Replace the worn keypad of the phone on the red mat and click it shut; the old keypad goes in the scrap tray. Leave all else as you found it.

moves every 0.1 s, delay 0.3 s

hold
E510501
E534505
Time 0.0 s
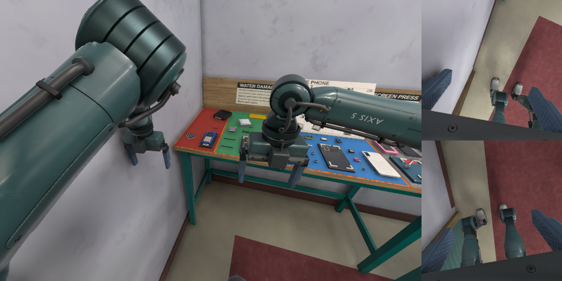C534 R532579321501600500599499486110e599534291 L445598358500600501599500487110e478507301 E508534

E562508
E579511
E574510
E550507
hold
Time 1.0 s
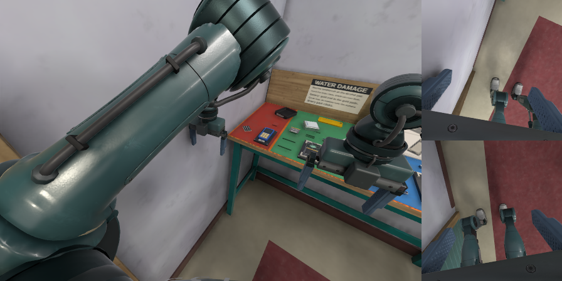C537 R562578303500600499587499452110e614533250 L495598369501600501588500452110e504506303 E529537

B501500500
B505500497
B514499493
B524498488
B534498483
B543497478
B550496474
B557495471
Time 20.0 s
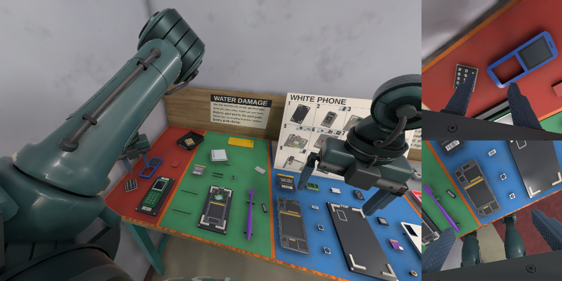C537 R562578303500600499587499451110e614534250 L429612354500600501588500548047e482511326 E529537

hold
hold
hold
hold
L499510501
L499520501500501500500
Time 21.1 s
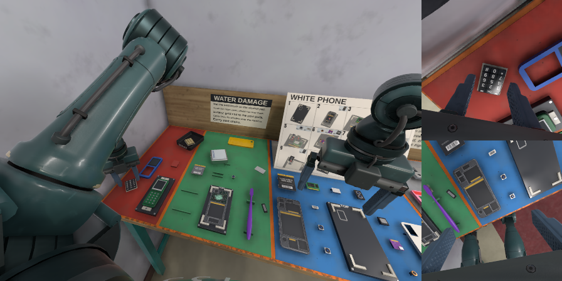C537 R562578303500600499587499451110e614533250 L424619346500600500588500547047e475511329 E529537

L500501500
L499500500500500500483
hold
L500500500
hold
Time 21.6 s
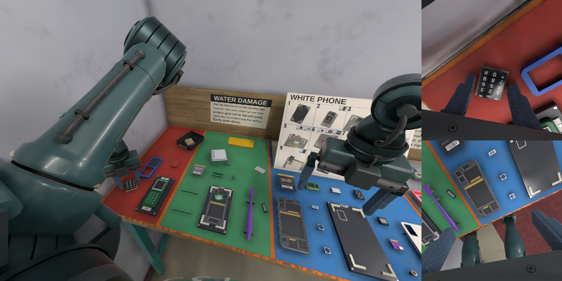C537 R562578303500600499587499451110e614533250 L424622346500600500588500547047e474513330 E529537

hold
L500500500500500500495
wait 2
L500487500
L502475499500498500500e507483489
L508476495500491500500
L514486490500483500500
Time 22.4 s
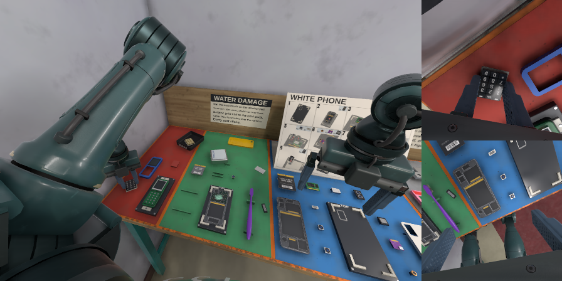C537 R562578303500600499587499451110e614533250 L424622346500600500588500547033e474513330 E529537

L524494485500472500500
L531498480500462500500e531497482
L533500478500457500500e531498480
L530500480500456500500e528499480
L524501485500456500500e522500483
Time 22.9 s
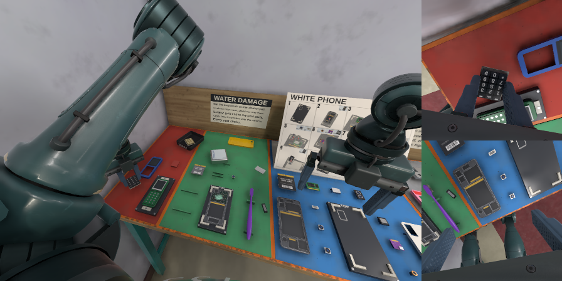C537 R562578303501600499587499451110e614533250 L431613342500600501570500572033e482507324 E529537

L516500489500455500500
L510500493500455499500
L507501495500455499500
L506501497500456500500
L506501496500456500500e505500495
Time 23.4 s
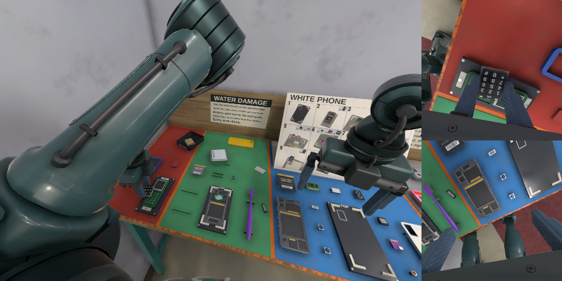C537 R562578303500600499587499451110e614533250 L444613333499600500497500600033e495507314 E529537

L506500496500455500500e504499495
L506500496500456500500e504500495
L506500497500460500500e505501495
L505501497500465500500e503502497
L503504498500475500500
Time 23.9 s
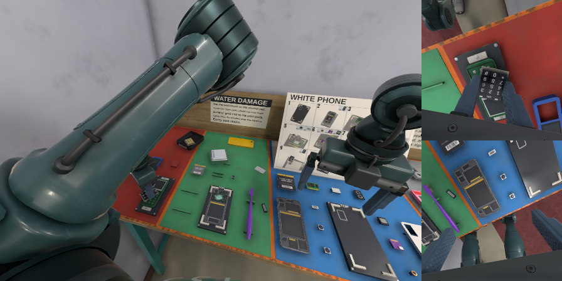C537 R562578303500600499587499451110e614533250 L447614331500600500426500567033e499508312 E529537

L502507499500484500500
L501506500500492500500
hold
hold
hold
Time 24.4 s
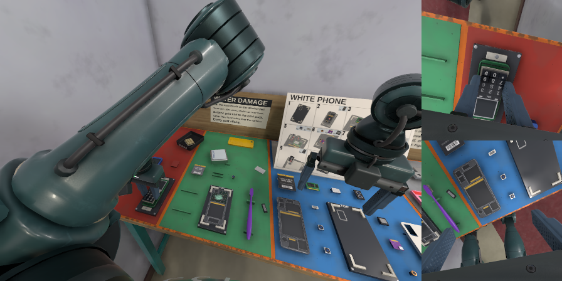C537 R562578303500600499587499451110e614533250 L449616330500600500403500526033e501509311 E529537

L500502500
L500505500
L500505500
L500504500
hold
L499501501
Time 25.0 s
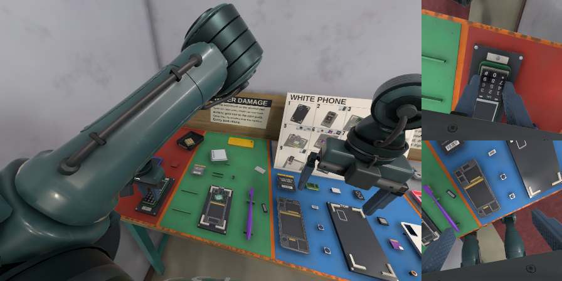C537 R562578303500600499587499451110e614533250 L449617330500600500403500525033e501511312 E529537

L499501500
L499501499
hold
L500501500
hold
hold
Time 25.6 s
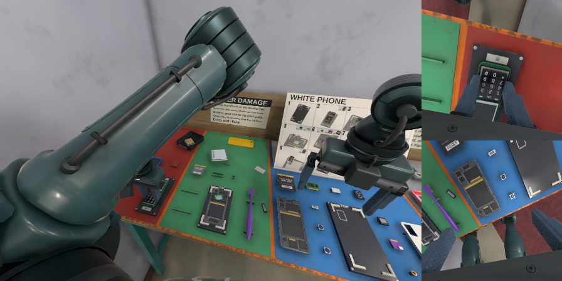C537 R562578303500600499587499451110e614533250 L449618330500600500403500525033e500511312 E529537

L500501500500500500510
L500501500500500500508
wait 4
L498491504
L496484511
L493486524
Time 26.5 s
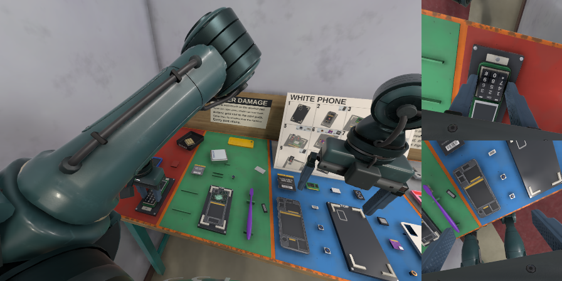C537 R562578303500600499587499451110e614533250 L449618330500600500403500525041e500511312 E529537

L489494537500500500520
L484500547
L483501552e479513525
L483500552e478514524
L484500549e479515522
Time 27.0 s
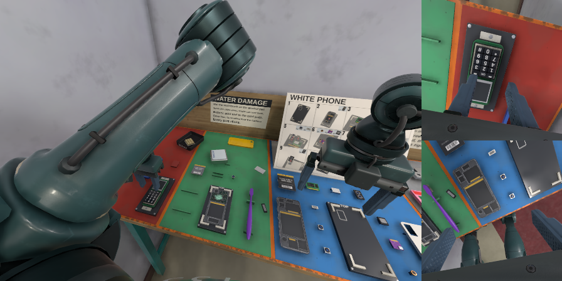C537 R562578303500600499587499451110e614533250 L446613340500600500403500525047e498510314 E529537

L487500539500500500500e483514517
L491500527e487510512
L495500514e494505505
L499500505e499501501
hold
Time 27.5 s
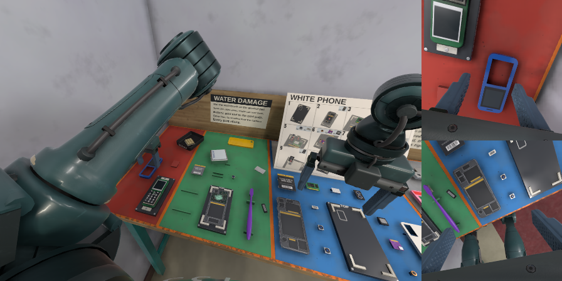C537 R562578303500600499587499451110e614533250 L438613364500600500403500525061e487518326 E529537

hold
L500509500500500501500
L500518501
L500520501
L500517500
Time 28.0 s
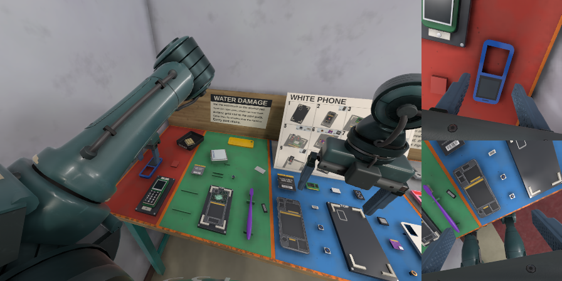C537 R562578303500600499587499451110e614533250 L436613368500600500403500525061e486519327 E529537

L500511500e496503503
L500507500e497501502
hold
L500501500
hold
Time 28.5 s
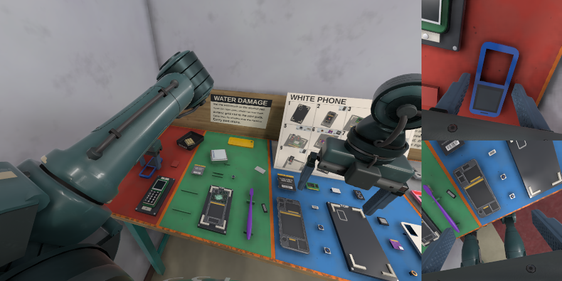C537 R562578303500600499587499451110e614533250 L436622368499600500403499525061e485524329 E529537

L500500500500500500477
L500500500
hold
hold
hold
hold
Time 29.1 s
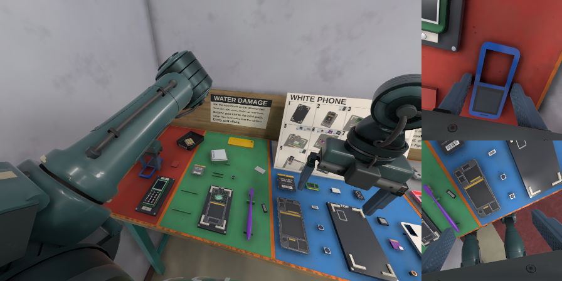C537 R562578303500600499587499451110e614534250 L436622368499600500403499525052e485525329 E529537

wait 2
L500487500
L501475499
L504474493
L507482484
L513491471e515483483
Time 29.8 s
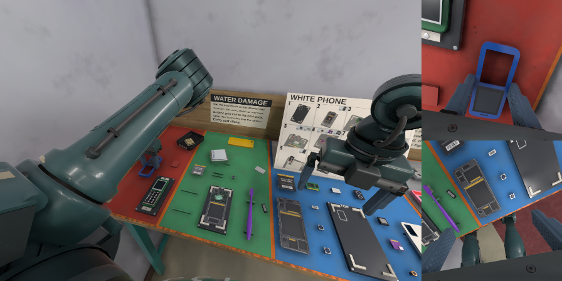C537 R562578303500600499587499451110e614534250 L436619368499600500403499525048e485524329 E529537

L518497459e519483479
L521500451e523484475
L522500449e524486473
L520502455499500500500e519489476
L515504466
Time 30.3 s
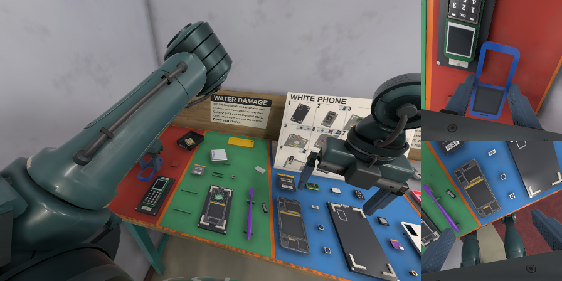C537 R562578303500600499587499451110e614534250 L443612355499600500403499525048e492515321 E529537

L509510481
L504513492
L501510498
L500504500
hold
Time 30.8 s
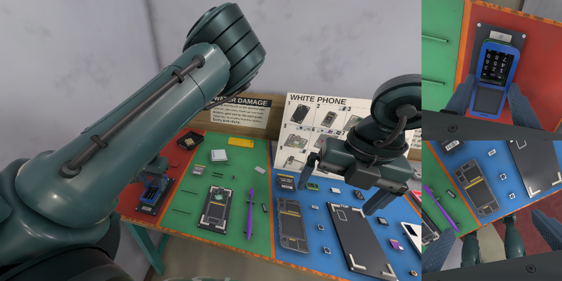C537 R562578303500600499587499451110e614534251 L451615337499600500403499525048e501510311 E529537

hold
L500501500
hold
L500502500
L500503500
L500505500
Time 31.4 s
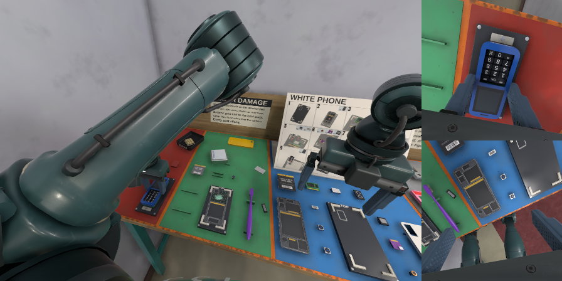C537 R562578303500600499587499451110e614533250 L451617337499600499403499525048e501512312 E529537

L500504500
L500503500
hold
hold
L500505500
L499508500
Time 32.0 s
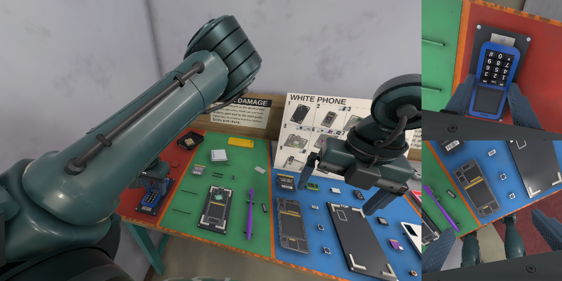C537 R562578303500600499587499451110e614533250 L451619337499600500403499525048e501513313 E529537

L499511500
L500514500
L500515500
L500515500
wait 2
L500510500
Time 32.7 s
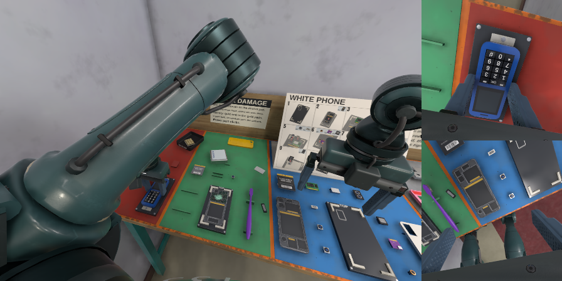C537 R562579303500600500587500451110e614534251 L450619337499600500403499525048e501514314 E529537

L499505500
L500502500
L500499500
L500498500
L500497500
hold
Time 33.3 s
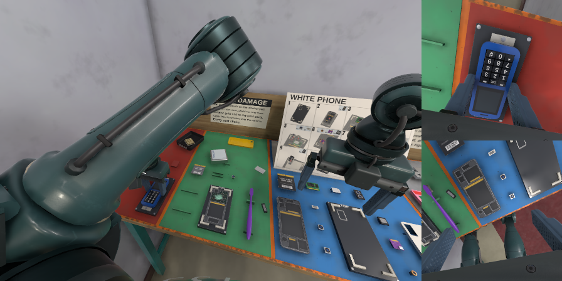C537 R562578303500600499587499451110e614533250 L451619337499600500403499525048e501513313 E529537

hold
L500498500
L499500500499500500510
L500500500499500500509
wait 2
L500498499500500500514
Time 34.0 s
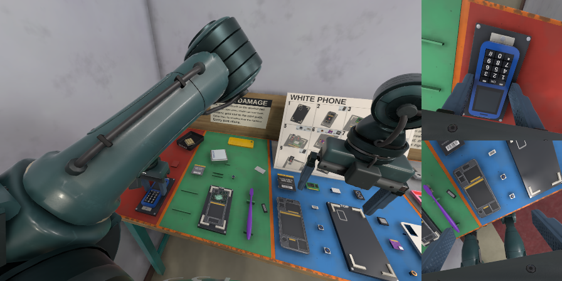C537 R562578303500600499587499451110e614533250 L450619337499600500403499525056e501513313 E529537

L499485500
L498469502e500480486
L493456512e496476486
L488453521e493479492
L486461523e491486499
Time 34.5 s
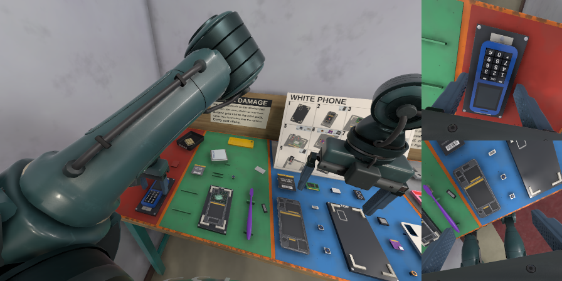C537 R562578303500600499587499451110e614533250 L450615337499600499403500525070e502512312 E529537

L489474518
L494487511
L498495504
L499500500
hold
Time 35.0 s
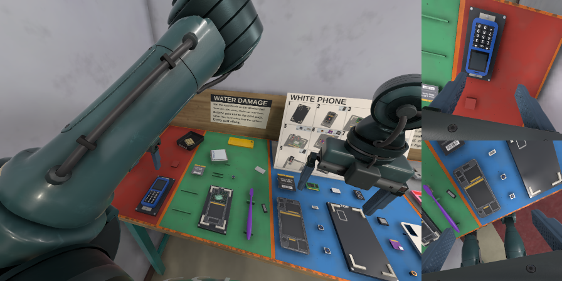C537 R562578303500600499587499451110e614533250 L445595346499600499403499525071e499503308 E529537

hold
hold
hold
hold
hold
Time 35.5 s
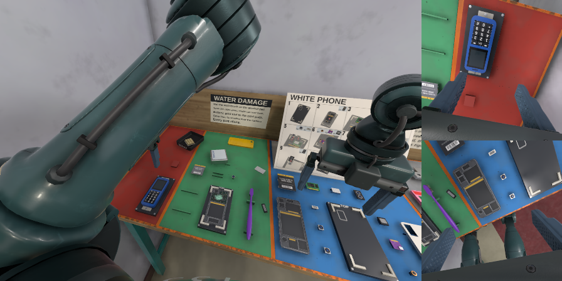C537 R562578303500600499587499451110e614533250 L445595346499600499403499525071e498503308 E529537

hold
hold
hold
hold
hold
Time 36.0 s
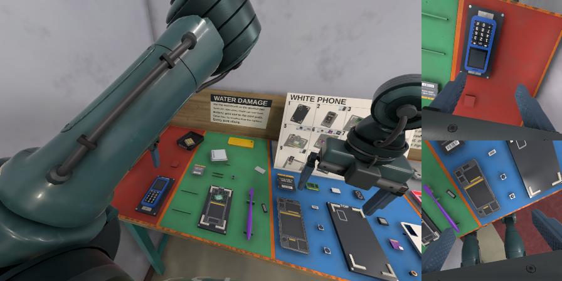C537 R562578303500600499587499451110e614533250 L445595346499600499403499525071e498503308 E529537

done
